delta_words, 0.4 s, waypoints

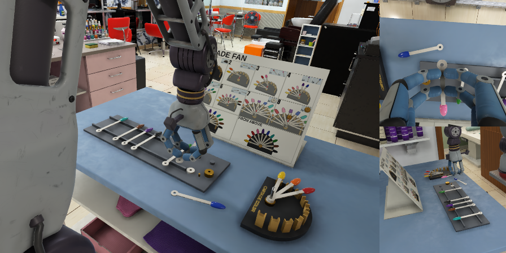R 13 358 510, -1 100 0, -88 -1 47, 3, tips 18 -10 130, 18 10 131, -18 10 130, -18 -10 131. Base. Camera 437, 3 48 88, 100 -6 0

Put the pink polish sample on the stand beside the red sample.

R right 118 up 2 near 43 cw 32 close 3t500513491i500479485m500479486r500522485
